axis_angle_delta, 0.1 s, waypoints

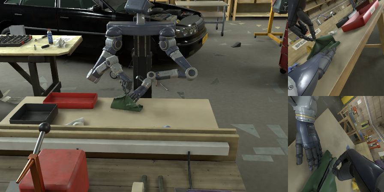R 464 -77 934, 30 -7 -95, 23 97 1, 0, tips 15 40 123, 16 54 124, 7 45 63, -11 43 56, -22 42 51. L 355 -32 797, 17 -23 -96, -79 54 -27, 30, tips 55 -104 75, 27 -143 97, 4 -153 102, -17 -145 97, -39 -123 85. Base. Camera 2239 151 1744, -90 -5 -43, -6 100 -1

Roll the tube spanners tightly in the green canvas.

right position: 0.0 0.0 0.0; rotation: -0.15 -0.99 0.02 0.9; thumb: 0.3 2.3 -1.0; index: 0.5 -2.3 -1.2; middle: 0.0 -0.1 0.1; ring: 0.1 -0.1 0.1; little: 0.0 0.0 0.0
left position: 0.0 0.0 0.0; rotation: -0.82 0.57 0.01 0.5; gripper: 3.0; thumb: 0.0 0.0 0.0; ring: 0.0 0.0 0.0; little: 0.0 0.0 0.0
base: 0.0 0.0 0.0
